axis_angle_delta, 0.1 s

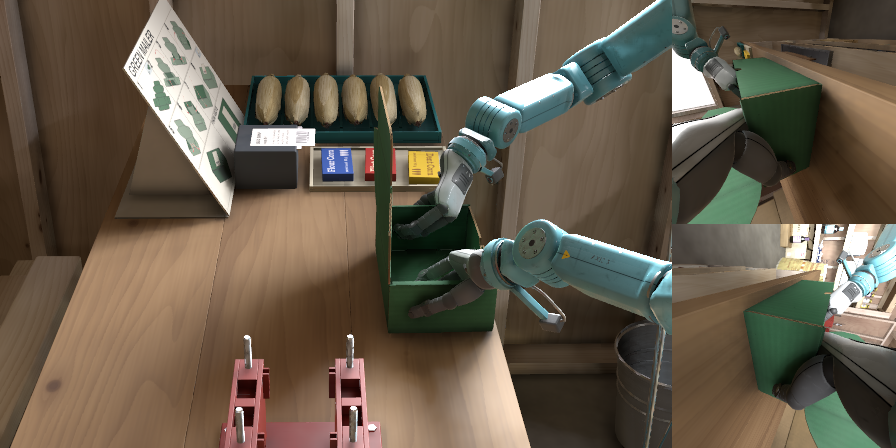R 553 -109 41, 79 -4 -61, 0 100 -6, 4, tips 13 38 122, 18 56 124, 4 58 122. L 548 110 38, 78 7 -62, -4 100 6, 5, tips 12 -36 123, 19 -55 124, 5 -56 122. Base. Camera 668 1201 772, -1 -88 -48, -100 1 0

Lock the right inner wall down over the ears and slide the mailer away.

right position: 0.4 0.1 -0.3; rotation: -0.42 0.86 -0.29 0.2; gripper: 0.0; thumb: 0.4 1.8 -0.7; index: 0.1 -1.6 -0.7; middle: 0.0 -0.3 -0.1
left position: 0.0 -0.1 -0.3; rotation: -0.04 0.09 -1.00 0.4; gripper: 0.0; thumb: 0.5 -2.1 -0.8; index: 0.1 1.6 -0.7; middle: 0.0 0.2 -0.1
